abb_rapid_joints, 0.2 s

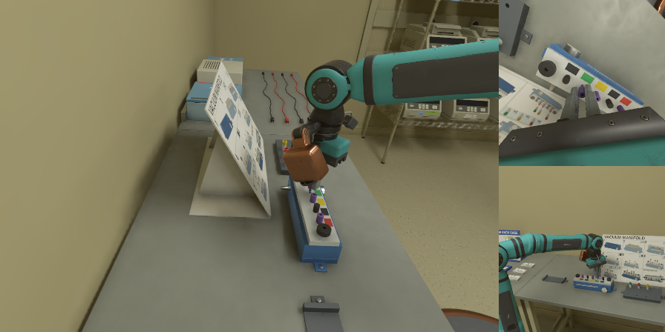R joints 46 -3 110 0 73 -78, 442 -402 92, 0 -1 -100, -53 85 0, 12. Base. Camera 745 104 468, -24 -82 -52, -97 25 6
MoveAbsJ [46.4,-3.0,110.2,-0.2,72.5,-78.2], vmax, fine, tool0;
g_MoveTo 12.4;
Set_base [0.0,0.0,0.0];

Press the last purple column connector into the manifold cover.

MoveAbsJ [46.5,-3.0,110.2,-0.2,72.4,-78.3], vmax, fine, tool0;
g_MoveTo 0.4;
Set_base [0.0,-0.1,0.0];
